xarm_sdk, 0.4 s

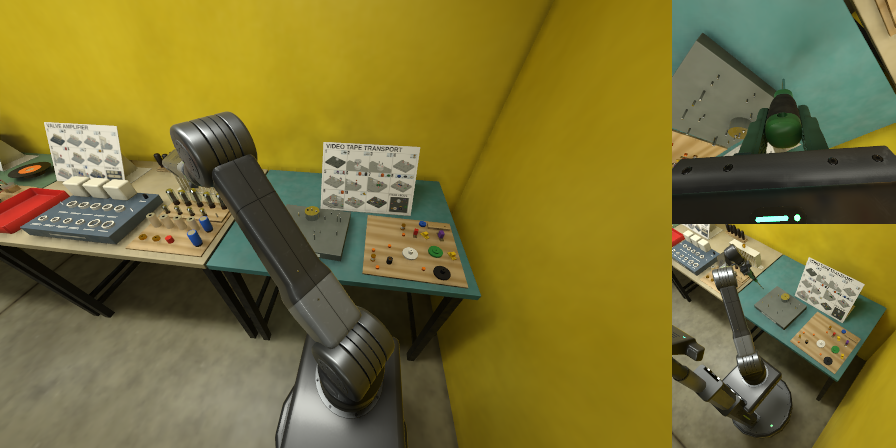R 547 453 1032, 30 -25 -92, 64 77 0, 31. Base. Head 8 43. Camera -87 14 1527, 72 10 -69, 14 -99 0
arm.set_servo_cartesian([546.8, 452.6, 1031.9, 179.9, 23.1, 140.1])
arm.set_gripper_position(243)
base.move(0.0, 0.0, 0.0)
head.move(8.1, 43.5)

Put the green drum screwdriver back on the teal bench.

arm.set_servo_cartesian([546.1, 459.6, 1015.3, 180.0, 24.7, 157.5])
arm.set_gripper_position(168)
base.move(0.1, -0.1, 0.0)
